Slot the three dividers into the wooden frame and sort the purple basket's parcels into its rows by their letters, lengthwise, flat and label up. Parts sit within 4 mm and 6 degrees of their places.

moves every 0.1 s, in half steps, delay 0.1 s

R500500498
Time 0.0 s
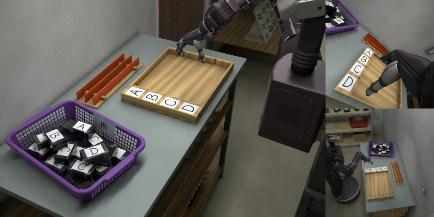C538 R527668543500600500414500551081t513490603i518589604m503590605r489590602l476588586e601615572

R500494498
R500482498e502484500
R500464498e500466500
R498448496e500450500
R498440496e502448500
R500440496e504448498
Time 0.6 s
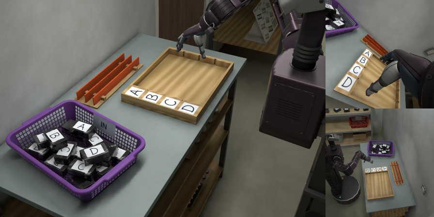C538 R527661543500600500414500551081t513490603i518589604m503590605r489590602l476588586e601607571

R500448498e502452500
R500452498e502452500
R500454498e500454502
R500462498e498454502
R500478496e498470504
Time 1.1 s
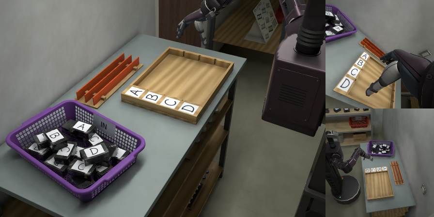C538 R527650543500600500414500551081t513490603i518589604m503590605r489590602l476588586e601597571

hold
hold
hold
hold
hold
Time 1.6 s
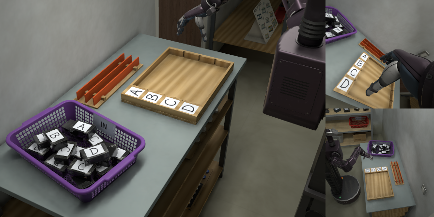C538 R527647543500600500414500551081t513490603i518589604m503590605r489590602l476588586e601594572

B500500502
B501498509
B502495520
B504492532
B505490544
R498500500 B506488554
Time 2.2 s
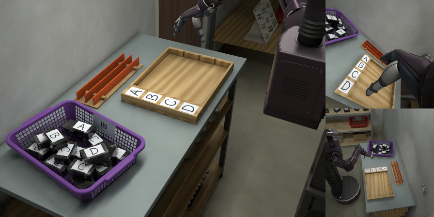C538 R523647541500600500412500547081t513490603i518589604m503590605r489590602l476588586e596594573

B507486564
B508484572
B509483578
B510482580
B510482581
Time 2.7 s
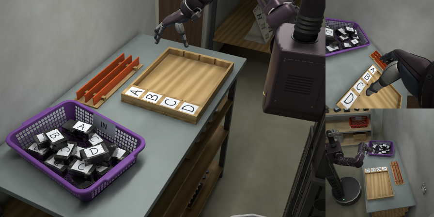C538 R507647528500600500403500525081t513490603i518589604m503590605r489590602l476588586e570594576

B510482583
B510483581
B509483577
B508484570
B507486563
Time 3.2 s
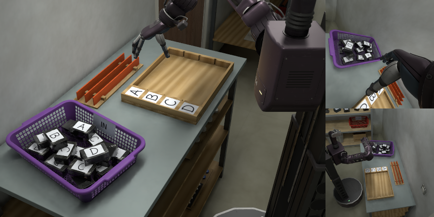C538 R492647507500600500400500496081t513490603i518589604m503590605r489590602l476588586e539594571

B506488554
B505490544
B504492534
B503495522
hold
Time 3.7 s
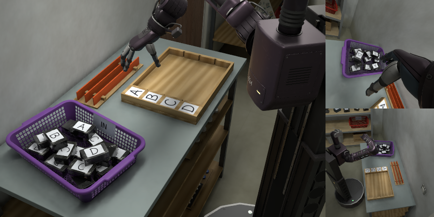C538 R486647492500600501402500478081t513490603i518589604m503590605r489590602l476588586e520594563

hold
hold
hold
hold
hold
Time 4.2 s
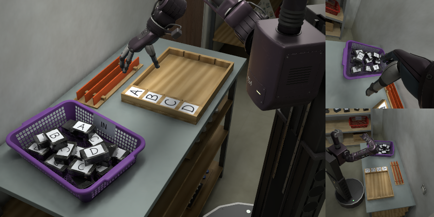C538 R485647490500600500403500477081t513490603i518589604m503590605r489590602l476588586e519594563

hold
hold
R489508513500502500500t500505501i500495501m500494500r500494500l500496502
R472518533500506500500t500512501i500488501m500488500r500488500l500491504
R449532561500510502500i500487501m500488500r500488500
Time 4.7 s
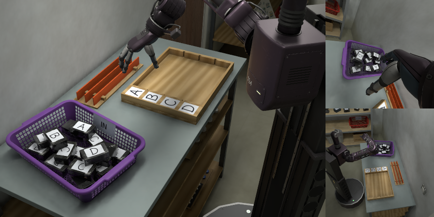C538 R484648492500600500403500477081t513492604i518586605m503586605r490586602l476585587e519594563

R433542580500512502500t500512500i500489500m500488500r500489500l500494503
R424550593500514502500t500512500i500489500m500488500r500488500l501486502e516554554
R421554600500516502500t500512500i500489500m500488500r500488500l501483502e519552550
R423554603502518504500t500512500i500489500m500488500r500488500e517558546
R427556603502518504500t500511500i500488500m500488500r500488500l500489500e516568544
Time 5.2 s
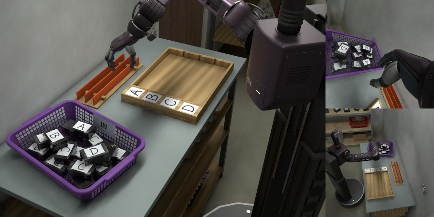C538 R467659512499600500401499488042t513512605i518566606m503567605r490567602l477565592e521605575

R429560605502518504500t500510500m500489500r500489500l500496500e516564538
R432560608500518504500t500508500i500493500m500495500r500495500l500496500e517558532
R436560610500520504500t500503500m500496500r500497500l500497500e514548524
R440562610502520502500t500502499i500497499e510540517
R444564611502520502500t501511497i500493498m500495499
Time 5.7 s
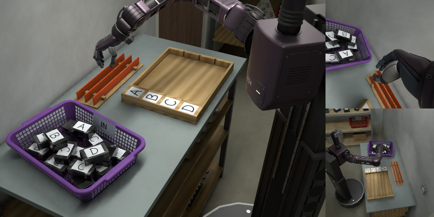C538 R451673538497600500400497503019t513523605i518554606m503555606r490555602l477557592e525619583

R448566611502520504500t500504499i500497499m500499499r500499500
R454566612502520504500t501510498i500495499m500498499
R460568616502522504500t499496501i500504501m500502500
R466568617502522504500i500504501
R472572618500522504500t499494502m500502501
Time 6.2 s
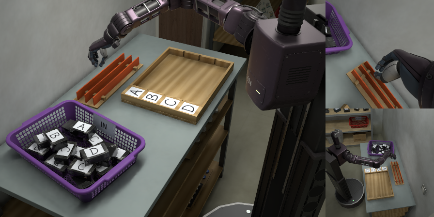C538 R440689565496600501402496519010t513530603i518551605m503553605r490554602l477556592e525627584

R478572616500522504500t500497501
R486572617502522504500
R492570612502522504500
R499566602502522504500
R502552581502518504500
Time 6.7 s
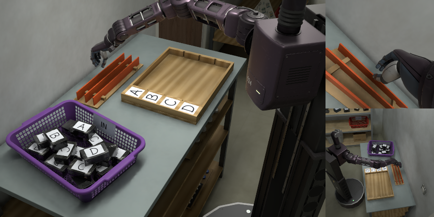C538 R436706593494600502407494536016t513525604i518553605m503554605r490554602l477556592e522635582

R504538559502512504500
R505520531502506502500
hold
hold
hold
hold
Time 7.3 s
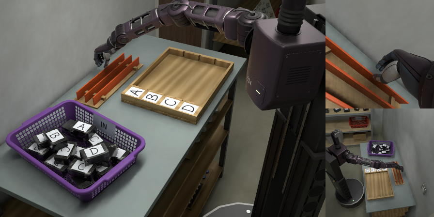C538 R436713603493600504410492543016t513525604i518553605m503554605r490554602l477556592e520642579

hold
hold
R505496494
hold
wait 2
R501504494497502494500
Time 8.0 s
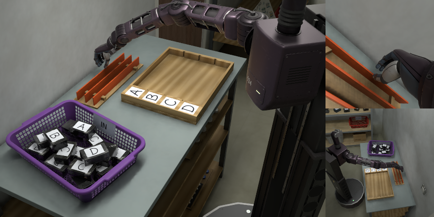C538 R436713603493600504410492542016t513525604i518553605m503554605r490554602l477556592e520641579

R499512490493500487500
R497524488493500487500
R499532490495498491500
R503534494
R504532496
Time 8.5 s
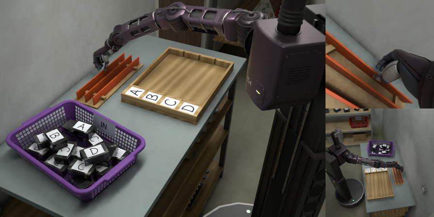C538 R436717601500600500410500543016t513525604i518553605m503554605r490554602l477556592e516646575

R504520496
R502508496
R502498498
hold
hold
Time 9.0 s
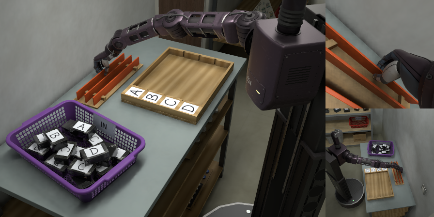C538 R436722601500600499409501542016t513525604i518553605m503554605r490554602l477556592e515650572

Rt501508500i500492500m500492500r500492500l500492500
hold
hold
hold
Ri500497499m500498499
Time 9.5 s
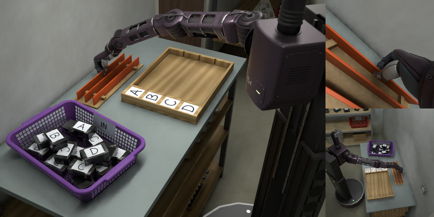C538 R436722601500600499409501542003t513531605i518547606m503547606r490547602l477548592e515650572

Rt499504499i500496499m500497499
Rt499505499i500495499m500496498
Rt499507498i499494499m500495498
Rt499508498i499494498
Rt499509497
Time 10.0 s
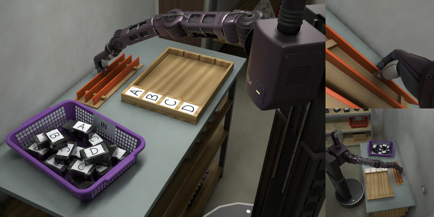C538 R436722601500600499409501542001t513532605i517546606m503546605r490546602l477548592e515650572

hold
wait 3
R504496498
hold
hold
R504488498
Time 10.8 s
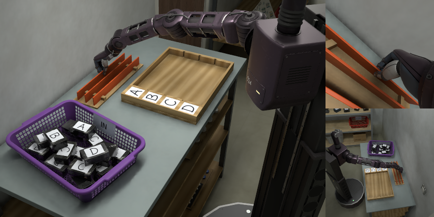C538 R436722601500600499409501542001t512532605i517546606m503546605r490546602l477548592e515650572

R504480498502500502500
R506468499
R506458497
R510444497e517448528
R522436498e528444541
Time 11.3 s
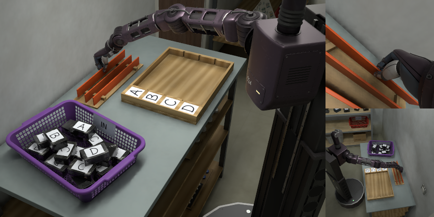C538 R436717602499600500409499542001t512532605i517546606m503545605r490546602l477548592e517646575

R554444502e562450565
R590464505
R622478509500500502500
R640486509
R650488508500500502500
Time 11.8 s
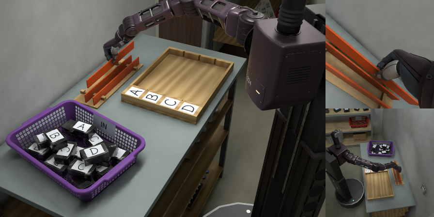C538 R450707603499600501410499543001t512532605i517546606m503545605r490546602l477548592e534635590

R652490508502500502500
R652492510e660514531
R650494512e657516514
R648494511500500500500e651510502
R638494510e636498490
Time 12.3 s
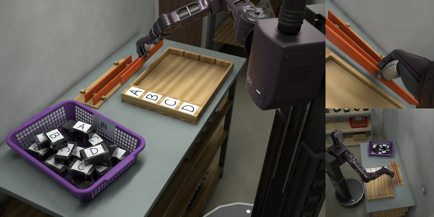C538 R484705606497600502410496543001t512532605i517546606m503545605r490546602l477548592e570638601

R610494509502500500500e606492485
R578494506e578494484
R542498502e539496490
Re517498496
hold
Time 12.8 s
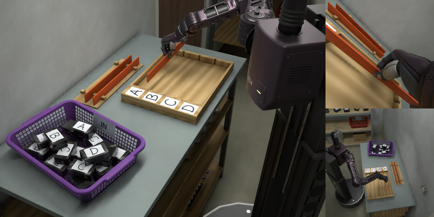C538 R508704607496600502410495543001t512532605i517546606m503545605r490546602l477548592e594637598

hold
hold
hold
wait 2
R496500498
R494502497
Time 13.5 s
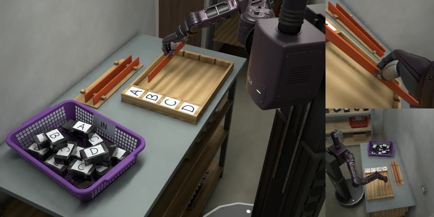C538 R508704608496600502410496543001t512532605i517546606m503545605r490546602l477548592e594637598

hold
hold
hold
R498512496498500498500
R496528496494498497500
R494538495492498495500
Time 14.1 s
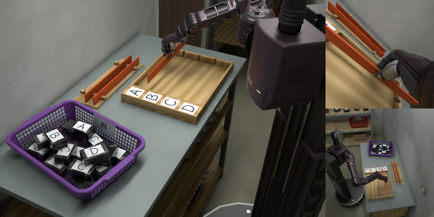C538 R508705608497600502410496543001t512532605i517546606m503545605r490546602l477548592e593637598

R496536498
R496522496496500498500
hold
R500502496
R500500498
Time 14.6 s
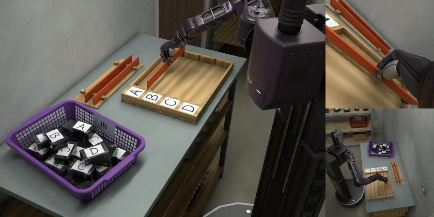C538 R507712607499600497409500542001t512532605i517546606m503545605r490546602l477548592e590638599

hold
hold
hold
R498500498
R498500498500498498500
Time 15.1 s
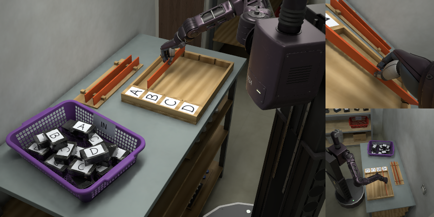C538 R507712607499600497409500542001t512532605i517546606m503545605r490546602l477548592e590638599

R498504498
R498508498
R500516498
R500522498
R500526498
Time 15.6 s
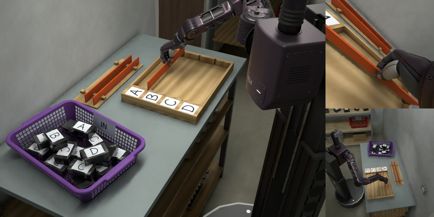C538 R507713607500600497409501541001t512532605i517546606m503545605r490546602l477548592e588638599

R498528496
R498524498
R500518496
R500512498
R500508498
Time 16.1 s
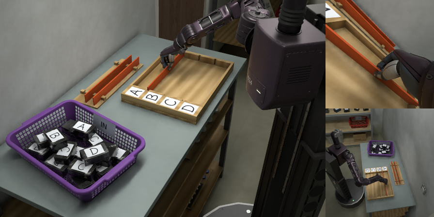C538 R507719607500600497409501542001t512532605i517546606m503545605r490546602l477548592e587641599

hold
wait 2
Rt499501500i500500499m501500500
R498496498t500499500i500499500m500499500
R498474498t500498500i500502500m500502500r500502500l500502500
R492452497t500496500i500504500m499504500r500505500l500505500
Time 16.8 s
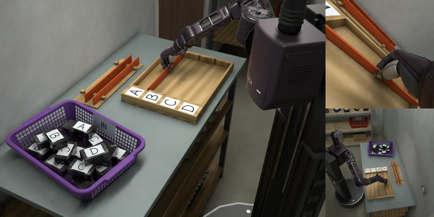C538 R507720607500600497409501542003t512531605i517546606m503546606r490546602l477548592e586641599

R474450499t500493499i500508499m500508499r500508500l500506500
R445466502t500495500l500506500e455492507
R407486506t500497499i500504500e415502509
R376496509502500500500
R359502505t501500500
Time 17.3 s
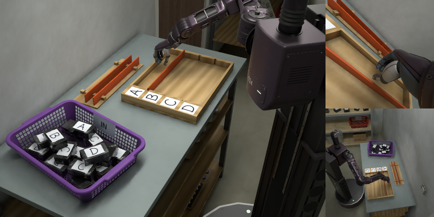C538 R498712608500600497409501542017t512525605i517554605m503554605r490554602l477555592e580638600

R353502501504502500500
R353502485
R356502469
R366504454502500500500
R379504445
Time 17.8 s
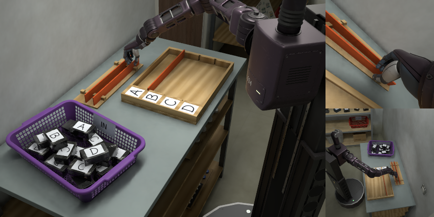C538 R465713607500600498409501542017t513524605i517554605m503554605r490554602l477556592e545636596

R405502448504500500500
R436502457
R468500475
R489498489
hold
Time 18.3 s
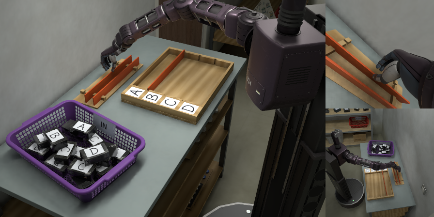C538 R444714597501600500409501542017t513525605i517554605m503554605r490554602l477556592e525638584

hold
hold
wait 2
R504498498
R506498499
hold
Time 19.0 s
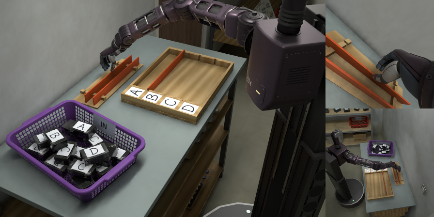C538 R444714597500600500409500542017t513525605i517554605m503554605r490554602l477556592e525638584

hold
hold
R502514498
R504530496
R504540496
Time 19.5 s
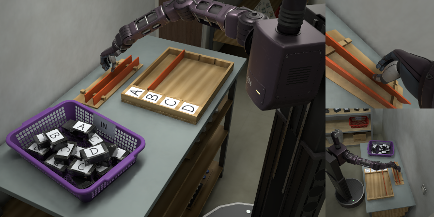C538 R444716597500600500409500542017t513525605i517554605m503554605r490554602l477556592e524639583

R504538496
R502524496
hold
hold
hold
Rt500508500i500492500m500492501r500492500l500492500
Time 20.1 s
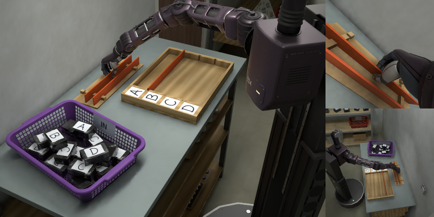C538 R444722597500600500409500542017t513525605i517554605m503554605r490554602l477556592e523642582

R502498498
Ri500493500
hold
Rt500503499i500498499
Rt500505499i500497499m501498499
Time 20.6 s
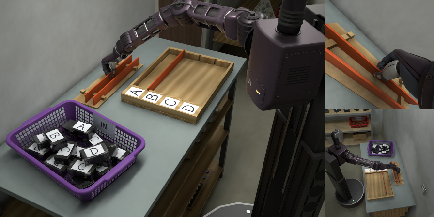C538 R444722597500600500409500542003t513531605i517547606m503547606r490547602l477548592e523642582

Rt500506498i500496499m501497498
Rt500507497i500495498m501496497
Rt500508497i500494498m500496497
Rt500509497i500494498m500496497
hold
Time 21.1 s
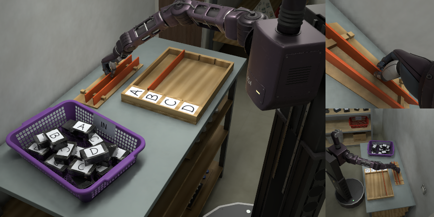C538 R444722597500600500409500542001t513532604i518546605m504546604r490547602l477548592e523642582

hold
R502490496
R504480496
R504468496
R504458498
R508446497
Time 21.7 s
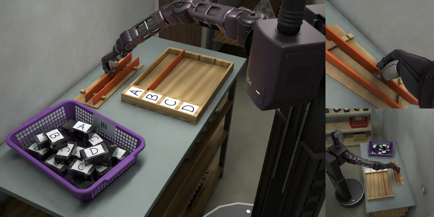C538 R445718597500600500409500542001t513532604i518546606m504545604r490547602l477548592e525640584

R518440498
R546448499
R578464500
R610480501498500502500
R631488502
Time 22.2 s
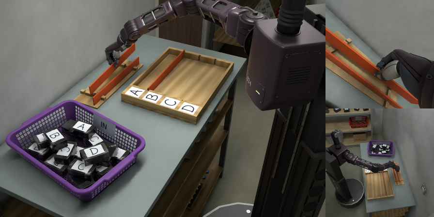C538 R452708597500600501409500542001t513532605i518545605m504546604r490547602l477548592e535636591

R643492501
R645494499500500500500e646514531
R643494499e647516519
R643496499500500500500e648518505
R643496501e646506493
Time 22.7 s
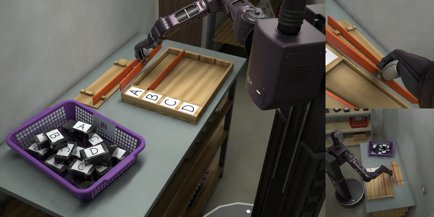C538 R483706598498600500409499543001t513532605i518545605m504546604r490547602l477548592e567638600

R643496501e645498481
R637494500e640490470
R627496501e627482463
R602496501e594476466
R570498499500500500500e565476473
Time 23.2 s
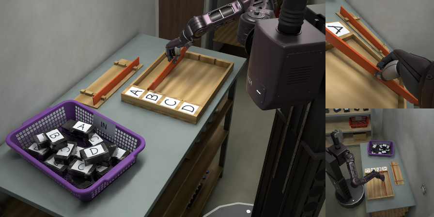C538 R518705598498600500409498542001t513532605i518545605m504546604r490547602l477548592e605636594

R536498498
hold
R502500498
hold
hold
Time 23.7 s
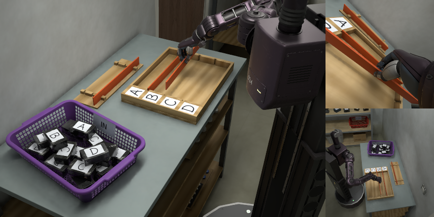C538 R525705598498600500409498542001t513532605i518545605m504546604r490547602l477548592e609634592

hold
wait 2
R496502498
R494502497
hold
hold
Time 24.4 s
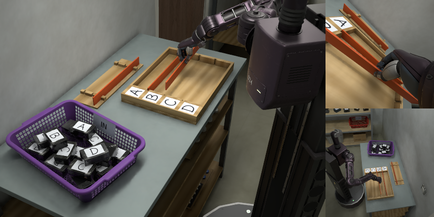C538 R525705598498600500409498542001t513532605i518545605m504546604r490547602l477548592e609634592

hold
R498512498498500500500
R500526498494500499500
R500536500492502499500
R500532498492502499500
R498522498
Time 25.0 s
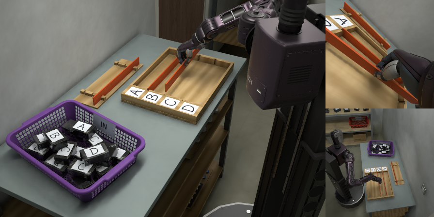C538 R525709598498600497410500543001t513532605i518545605m504546604r490547602l477548592e608636592

hold
hold
hold
hold
R500500498
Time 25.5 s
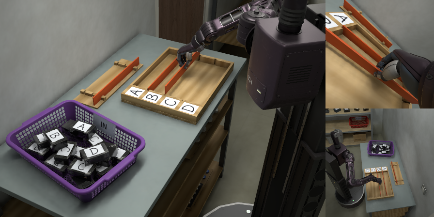C538 R525712598498600495410501543001t513532605i518545605m504546604r490547602l477548592e607637593

R500502500
R500504500
R500508498
R498514498
R498522498
R498528498
